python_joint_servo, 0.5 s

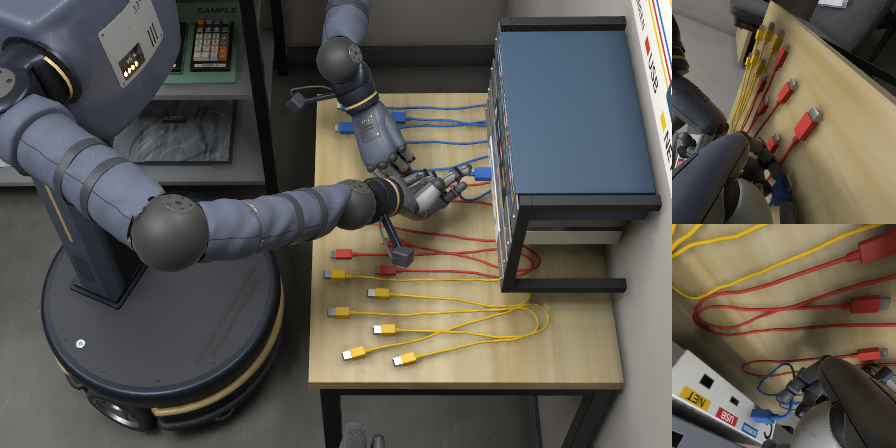R joints 97 19 -125 88 9 -1 -77, 630 82 99, 56 83 7, -11 16 -98, 27, tips 15 18 124, 15 76 126, 6 44 77, -10 40 66, -22 39 59. L joints 60 48 -85 121 25 -58 18, 506 121 -1, 41 26 -87, -52 85 0, 13, tips 17 -27 106, 17 -67 107, 6 -43 74, -10 -40 66, -21 -39 60. Torso joints 647. Camera 886 -827 1394, -26 49 -84, 90 43 -3
right.servo_j([1.686, 0.332, -2.178, 1.529, 0.151, -0.012, -1.350])
right.gripper.move(0.027)
right.move_thumb(0.015, 0.018, 0.124)
right.move_index(0.015, 0.076, 0.126)
right.move_middle(0.006, 0.044, 0.077)
right.move_ring(-0.010, 0.040, 0.066)
right.move_little(-0.022, 0.039, 0.059)
left.servo_j([1.045, 0.836, -1.480, 2.112, 0.439, -1.007, 0.311])
left.gripper.move(0.013)
left.move_thumb(0.017, -0.027, 0.106)
left.move_index(0.017, -0.067, 0.107)
left.move_middle(0.006, -0.043, 0.074)
left.move_ring(-0.010, -0.040, 0.066)
left.move_little(-0.021, -0.039, 0.060)
torso.move(0.647)

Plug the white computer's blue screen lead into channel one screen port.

right.servo_j([1.461, 0.552, -1.939, 1.577, -0.133, 0.154, -1.655])
right.gripper.move(0.014)
right.move_thumb(0.015, 0.027, 0.124)
right.move_index(0.015, 0.068, 0.126)
right.move_middle(0.006, 0.044, 0.074)
right.move_little(-0.021, 0.039, 0.059)
left.servo_j([1.041, 0.836, -1.481, 2.114, 0.421, -1.010, 0.314])
left.gripper.move(0.010)
left.move_thumb(0.017, -0.031, 0.106)
left.move_index(0.017, -0.069, 0.108)
left.move_ring(-0.010, -0.041, 0.066)
left.move_little(-0.021, -0.039, 0.059)
